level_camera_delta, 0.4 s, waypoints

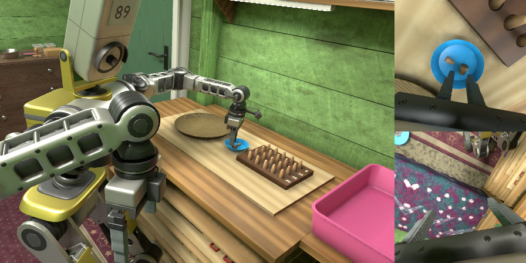R -79 382 399, 0 100 0, 23 0 97, 110. L 186 589 1149, -3 100 1, -35 0 -94, 25. Base. Camera 636, 3 43 90, 100 -6 0

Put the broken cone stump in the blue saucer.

R500500500 L451429466500500500540
